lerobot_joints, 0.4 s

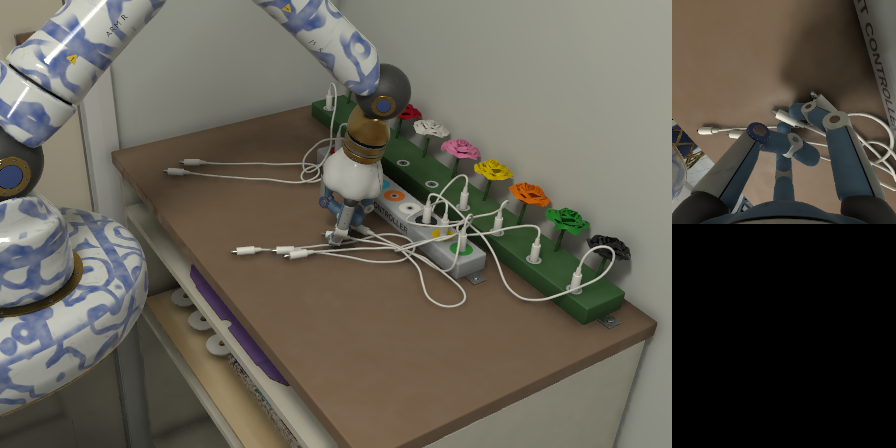R joints -8 44 -23 97 33 57 28, 515 -17 867, -13 23 -97, 48 -84 -26, 25, tips 0 29 103, 13 8 147, -15 8 147. Torso joints 540. Base. Camera -67 -922 1585, 45 70 -55, 85 -52 4
{"j1.pos": -7.8, "j2.pos": 44.0, "j3.pos": -22.7, "j4.pos": 96.6, "j5.pos": 32.8, "j6.pos": 57.0, "j7.pos": 28.2, "grip.pos": 17, "thumb_x.pos": 0.0, "thumb_y.pos": 28.7, "thumb_z.pos": 102.5, "index_x.pos": 13.2, "index_y.pos": 8.0, "index_z.pos": 146.7, "middle_x.pos": -14.7, "middle_y.pos": 8.2, "middle_z.pos": 146.6, "t1.pos": 539.7, "forward.pos": 0.0, "left.pos": 0.0, "turn_left.pos": 0.0}

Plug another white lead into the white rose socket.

{"j1.pos": -7.1, "j2.pos": 44.9, "j3.pos": -21.6, "j4.pos": 94.8, "j5.pos": 30.2, "j6.pos": 58.1, "j7.pos": 23.2, "grip.pos": 23, "thumb_x.pos": 0.0, "thumb_y.pos": 28.5, "thumb_z.pos": 102.3, "index_x.pos": 21.2, "index_y.pos": 13.5, "index_z.pos": 146.6, "middle_x.pos": -15.8, "middle_y.pos": 11.8, "middle_z.pos": 147.4, "t1.pos": 539.6, "forward.pos": -0.1, "left.pos": 0.1, "turn_left.pos": 0.0}
